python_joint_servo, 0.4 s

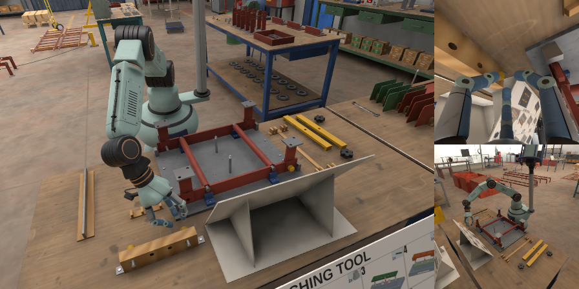R joints 20 43 78 37 51 -161, 612 -116 73, 25 36 -90, -49 85 20, 31, tips 0 -23 146, 21 12 147, -20 12 147. Torso joints 279. Base. Camera 1114 -156 676, -76 28 -58, 37 93 -4
arm.servo_j([0.350, 0.757, 1.353, 0.645, 0.885, -2.808])
arm.gripper.move(0.031)
arm.move_thumb(0.000, -0.023, 0.146)
arm.move_index(0.021, 0.012, 0.147)
arm.move_middle(-0.020, 0.012, 0.147)
torso.move(0.279)
base.move(0.000, 0.000, 0.000)

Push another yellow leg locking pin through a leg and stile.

arm.servo_j([0.319, 0.818, 1.320, 0.659, 0.840, -2.808])
arm.gripper.move(0.030)
arm.move_index(0.021, 0.012, 0.146)
